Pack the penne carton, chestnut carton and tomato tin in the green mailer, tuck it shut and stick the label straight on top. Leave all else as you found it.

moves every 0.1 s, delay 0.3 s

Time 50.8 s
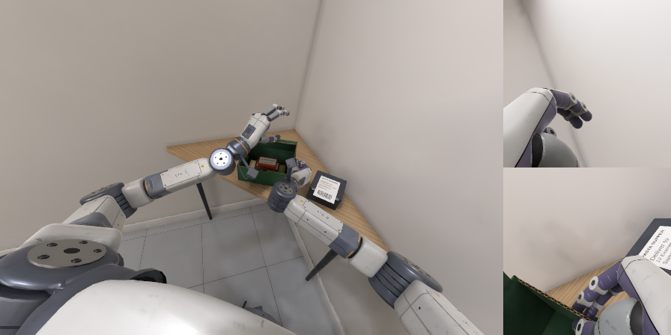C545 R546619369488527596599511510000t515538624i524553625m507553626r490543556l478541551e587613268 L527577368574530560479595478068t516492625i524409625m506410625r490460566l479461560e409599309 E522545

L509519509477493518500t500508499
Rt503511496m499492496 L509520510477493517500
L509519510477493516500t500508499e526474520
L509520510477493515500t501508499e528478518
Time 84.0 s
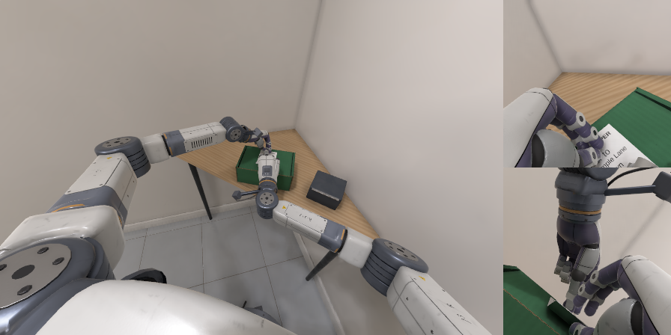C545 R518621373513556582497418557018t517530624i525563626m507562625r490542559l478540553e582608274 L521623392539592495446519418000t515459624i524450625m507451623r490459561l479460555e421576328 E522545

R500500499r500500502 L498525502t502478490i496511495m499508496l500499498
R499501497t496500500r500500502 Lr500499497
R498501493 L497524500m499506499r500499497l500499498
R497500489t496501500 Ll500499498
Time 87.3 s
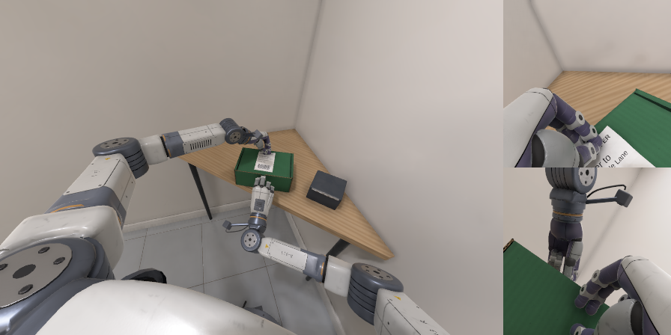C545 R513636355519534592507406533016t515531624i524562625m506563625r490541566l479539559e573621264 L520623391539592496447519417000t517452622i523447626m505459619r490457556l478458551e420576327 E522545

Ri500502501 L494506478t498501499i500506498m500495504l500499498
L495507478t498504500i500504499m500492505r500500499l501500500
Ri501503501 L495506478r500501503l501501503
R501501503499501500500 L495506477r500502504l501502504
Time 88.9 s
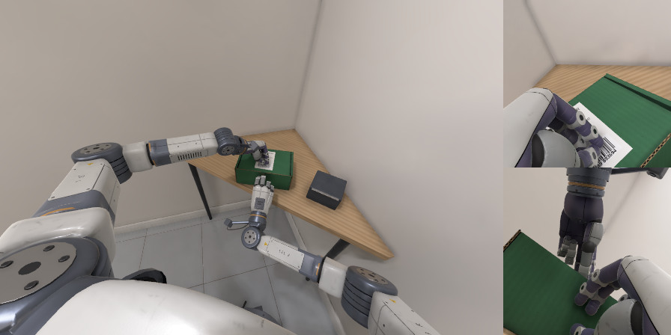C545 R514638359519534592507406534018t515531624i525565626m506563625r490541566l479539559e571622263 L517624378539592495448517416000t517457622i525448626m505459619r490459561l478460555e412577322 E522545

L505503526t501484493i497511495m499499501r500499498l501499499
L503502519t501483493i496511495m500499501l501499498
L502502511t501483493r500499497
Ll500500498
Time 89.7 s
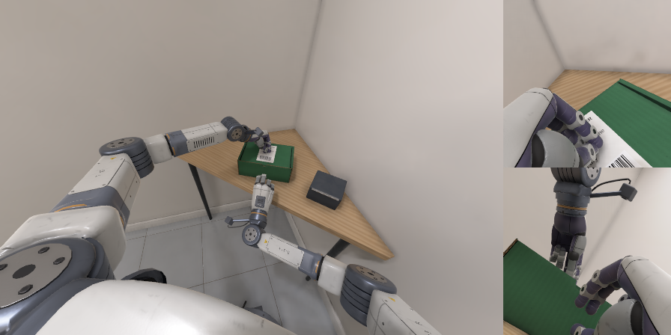C545 R515638360519534592507406534016t515531624i524562625m506563625r490541566l479539559e570622263 L521624395538592495448517416000t516452622i524448626m505460619r490458558l479459552e423577328 E522545

hold
R500500499 Lt501488495i496510496m500498502r500499498l500500499
R500500497 Lt500497499i498505498m500494505l500499498
R501500498 Lt499504501i499502499m500491506
Lr500501501l500501501
R500500501 L500503501t498503500r500502503l501502503
Lr500502504l501502504
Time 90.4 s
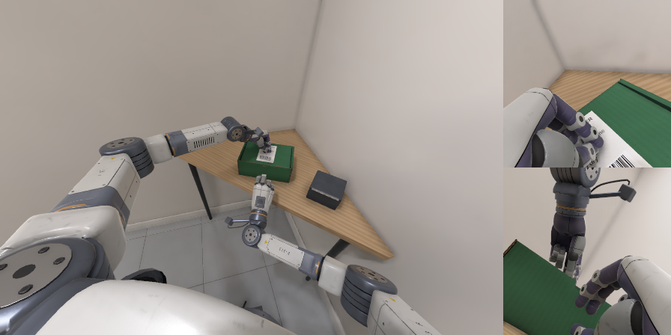C545 R515638360519534592507406534016t515531624i524562625m506563625r490541566l479539559e571622263 L521624395538592495448517416000t516452622i524448626m505460619r490456555l478458550e423577328 E522545

Li500503499r500501504l501501503
R500500503 L500502501t499502500
R500500507 L500500501l500500501
R500501513 L501497502l500500501
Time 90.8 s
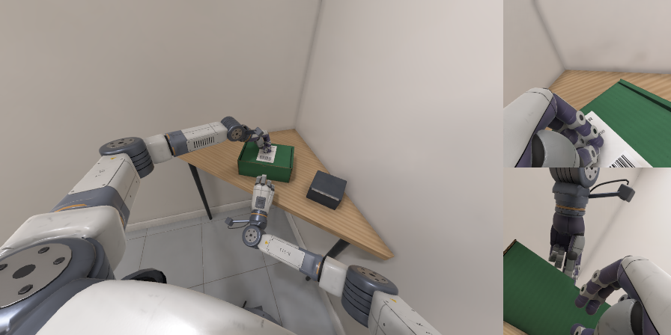C545 R515638360519534592507406534016t515531624i524562625m506563625r490541566l479539559e571622263 L521624395538592495448517416000t516455622i525448626m505459619r490458557l478459552e423577328 E522545

R501501518 L504494503i499502500m499492505
R501500519 L510493509
R500500514 L517494515e522495509
R500501508 L518498517
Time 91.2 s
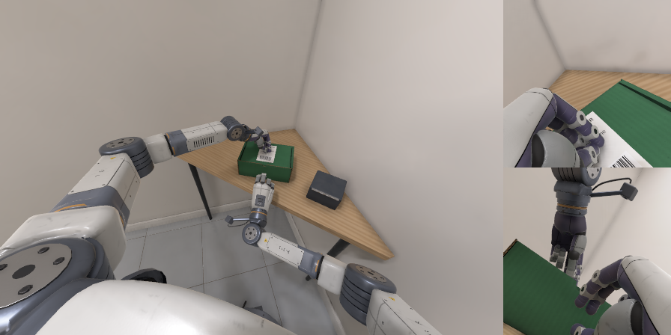C545 R515638362519534592507406534016t515531624i524562625m506563625r490541566l479539559e570621264 L521623395538592495448517416000t517455622i526448626m505457621r490458560l478460554e423577328 E522545

L515502514
R501500501 L509507508
L504509502500500500500
L500508494m500499500
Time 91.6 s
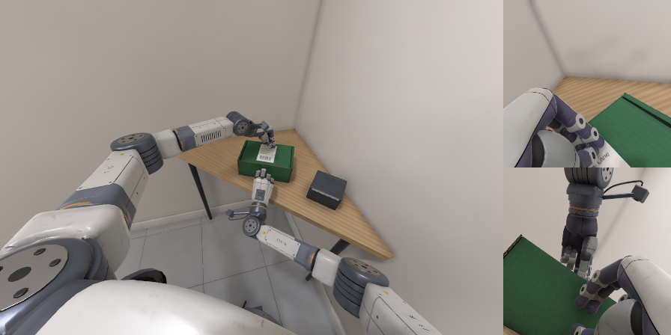C545 R515638368519534592507406534016t515531624i524562625m506563625r490541566l479539559e566620266 L526621400538592495448517416000t516456622i525449626m504452624r490458560l478460554e430575331 E522545

L497509486
L495509480i499502499
L494509477
L494509475m501501501
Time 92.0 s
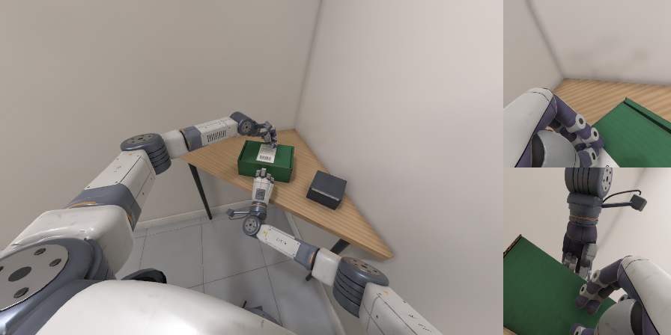C545 R515638368519534592507406534016t515531624i524562625m506563625r490541566l479539559e566619267 L529623402539592495448518416000t516456622i525449626m504452624r490458560l478460554e434577331 E522545

L493509475
L493509475
L493509474
L493509474
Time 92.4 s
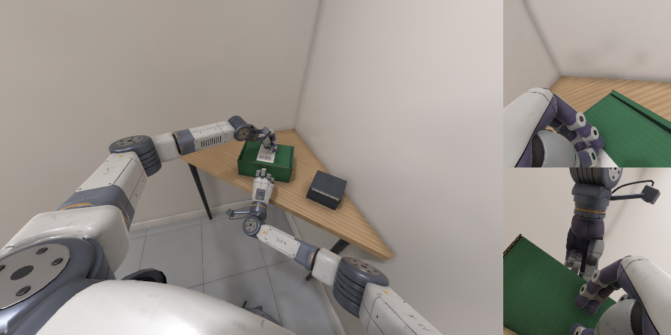C545 R515638368519534592507406534016t515531624i524562625m506563625r490541566l479539559e566619267 L527623395539592496448518417000t515456622i525449626m504450624r490458560l478460554e427577329 E522545

L493509474e485501493
L494509478e489500495
L496509482
L497508488
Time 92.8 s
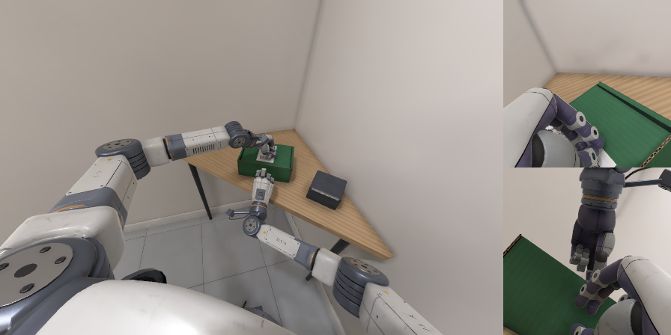C545 R515638368519534592507406534016t515531624i524562625m506563625r490541566l479539559e566619267 L525623384539592496448519417000t516457622i525449626m505450624r490458560l478460554e420578326 E522545

L498508494
hold
Lt500499500
hold
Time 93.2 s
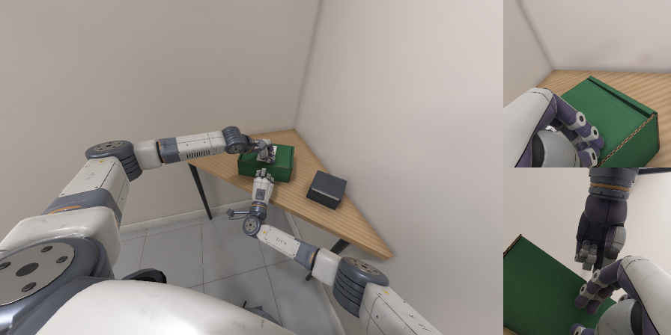C545 R515638368519534592507406534016t515531624i524562625m506563625r490541566l479539559e566619267 L523624378539592496448518417000t516457622i525449626m505451624r490458560l478460554e416577325 E522545

R500500500t500492500i500508500m500508500 L499506498t500500501m499501500
R501498496t500488500i500512500m500512500 L499501498t500507501i501495500m500494501r500500502l500500501
R504495490 L498493500t499518502i500484501m500483502r500500503l501502503
R508490482498500501500 L491482504501500500500t500524501i501481501m500479501r499499504
R512484477496499502500 L482472509502499500500i499482500m501481500r500500502l501501503
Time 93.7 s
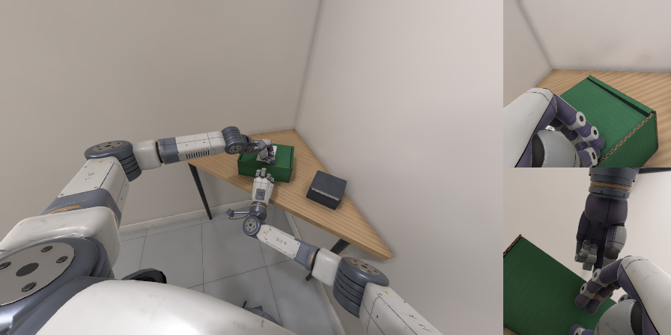C545 R515638368519534592507406534024t515528624i524566625m506566625r490541566l479539559e566619267 L523624377539592496448518417000t516457623i525449626m505450625r490458560l478460555e416577325 E522545

R518477476493497503500e541498488 L466472514t500510500i499489499r500500502
R524472478489496503500e548493488 L453474520501498500500i498495499
R528468480486494504500e551488488 L443479524501498501500m501499500r500501501l500500501
R528467481484493505500e548485488 L442481524501498501500r500501501
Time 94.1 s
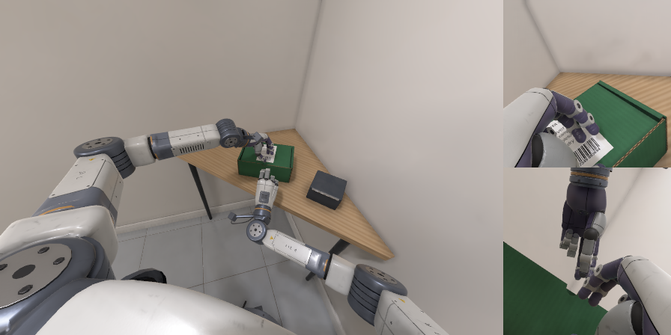C545 R518633360518539591508408538040t515519624i524574625m506574625r490541566l479539559e575621263 L518616379538592497448519416035t515479624i525429626m505428626r490458564l479461558e413574324 E522545

R528467482484493505500e545480490 L442481524501498501500
R525470484486494505500e538479492 L448482522501498501500r500501501
R518478488490496504500 L460487517501498501500
R512486492493497502500 L473493511
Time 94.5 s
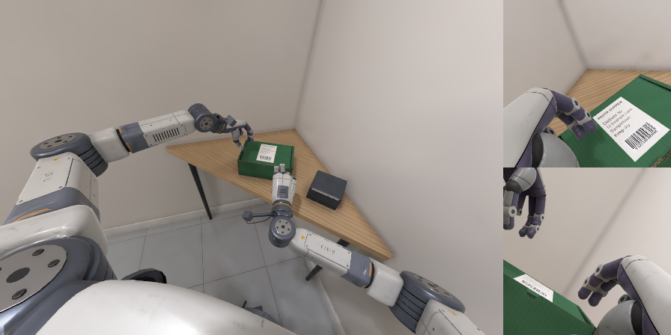C545 R530621351508557582510418557040t515519624i524574625m506575625r490541566l479539559e595617258 L495607389537593499451519415040t515481624i523426625m506426625r490459565l479461559e402568317 E522545

R506494497 L488497505
hold
hold
R500500500
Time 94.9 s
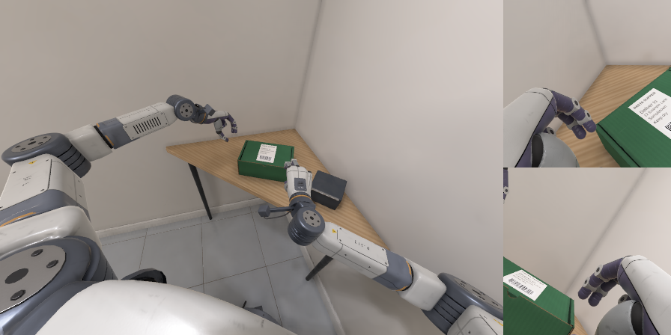C545 R536613347500568573509427568040t515519624i524574625m506575625r490541566l479539559e607610256 L480602395537593501452520414040t515481624i523426625m506426625r490460566l479461559e396565312 E522545

L500500500
hold
hold
hold
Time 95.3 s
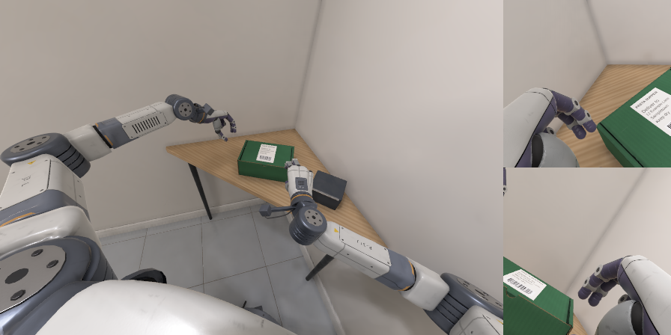C545 R536613347500568573509427568040t515519624i524574625m506575625r490541566l479539559e608609255 L480602395536593501452520414040t515481624i523426625m506426625r490460566l479461559e395565312 E522545

hold
hold
hold
hold
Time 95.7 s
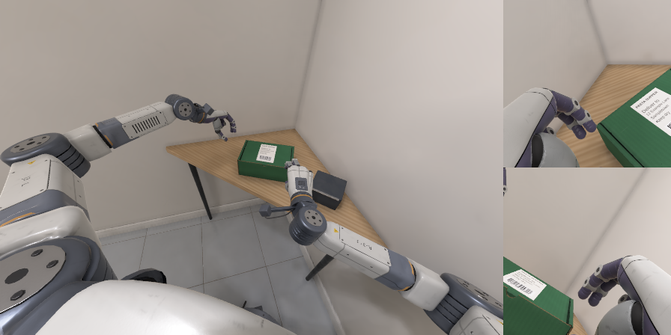C545 R536613347500568573509427568040t515519624i524574625m506575625r490541566l479539559e608609255 L480602395536593501452520414040t515481624i523426625m506426625r490460566l479461559e395565312 E522545

done
